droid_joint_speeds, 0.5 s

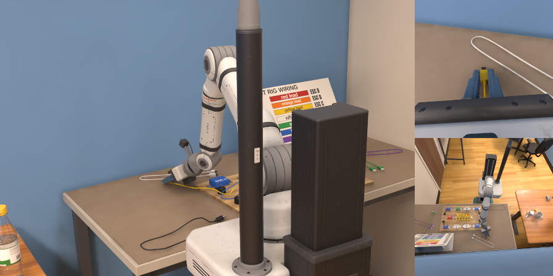R joints 8 53 109 139 43 14, 724 8 838, 78 34 -53, 41 -91 0, 14. Torso joints 514. Base. Camera -1044 737 1576, 85 -43 -29, -46 -89 -3

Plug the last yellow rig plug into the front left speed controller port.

[0.10, -0.38, 0.12, -0.60, -0.11, -0.26, 1.00, -0.001, 0.000, 0.000, 0.000]
